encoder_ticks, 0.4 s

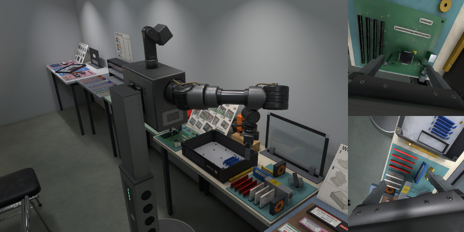R joints 100 58 -123 130 -68 -11 -149, 373 -366 231, 0 0 -100, 79 61 0, 110. L joints 69 44 -119 117 -56 -33 159, 331 294 64, 0 0 -100, 3 -100 0, 110. Torso joints 879. Base. Camera -601 -1277 1054, 46 78 -42, 84 -53 -7
3188,2703,654,3525,1274,1926,354,110,2832,2546,691,3383,1416,1674,3856,110,879,0,0,2048

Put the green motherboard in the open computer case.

3188,2703,654,3524,1275,1926,354,110,2831,2544,692,3378,1416,1680,3854,70,879,0,0,2048
